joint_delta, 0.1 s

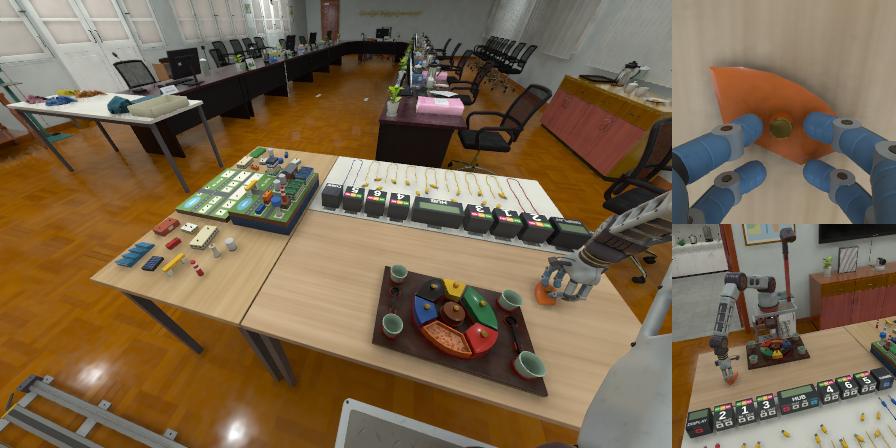R joints 33 63 74 0 43 -37, 807 -369 32, 0 0 -100, 100 8 0, 26, tips 18 -21 146, 18 21 147, -18 21 146, -18 -21 146. Torso joints 496. Base. Head 15 42. Camera 246 212 674, 71 19 -67, 26 -97 0

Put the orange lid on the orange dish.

R501500501500499499493t500504500i500495500m500496500r500503500 B500500500 E500500
